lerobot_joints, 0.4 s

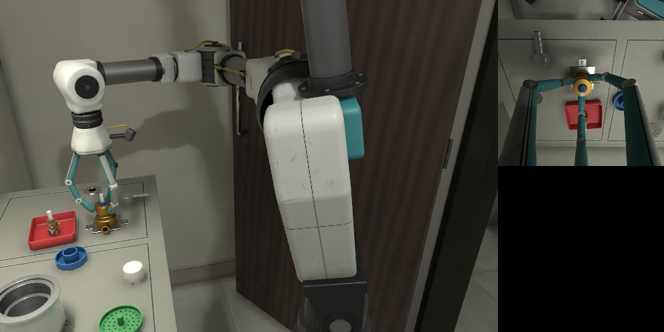R joints 93 60 -81 106 -94 93 143, 521 -248 53, 0 0 -100, 13 99 0, 36, tips 0 -22 198, 25 9 199, -21 13 199. Torso joints 208. Base. Camera 88 512 548, 10 -89 -44, -99 -12 0
{"j1.pos": 92.9, "j2.pos": 60.3, "j3.pos": -81.2, "j4.pos": 106.3, "j5.pos": -93.8, "j6.pos": 92.8, "j7.pos": 143.1, "grip.pos": 20, "thumb_x.pos": 0.0, "thumb_y.pos": -21.6, "thumb_z.pos": 198.3, "index_x.pos": 24.6, "index_y.pos": 9.5, "index_z.pos": 199.2, "middle_x.pos": -21.0, "middle_y.pos": 13.5, "middle_z.pos": 199.1, "t1.pos": 207.8, "forward.pos": 0.0, "left.pos": 0.0, "turn_left.pos": 0.0}

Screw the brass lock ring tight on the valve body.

{"j1.pos": 93.1, "j2.pos": 60.3, "j3.pos": -81.1, "j4.pos": 106.3, "j5.pos": -93.6, "j6.pos": 93.1, "j7.pos": 143.4, "grip.pos": 28, "thumb_x.pos": 0.0, "thumb_y.pos": -31.5, "thumb_z.pos": 198.4, "index_x.pos": 28.8, "index_y.pos": 14.2, "index_z.pos": 199.3, "middle_x.pos": -26.4, "middle_y.pos": 16.7, "middle_z.pos": 199.1, "t1.pos": 207.7, "forward.pos": -0.1, "left.pos": 0.0, "turn_left.pos": 0.0}
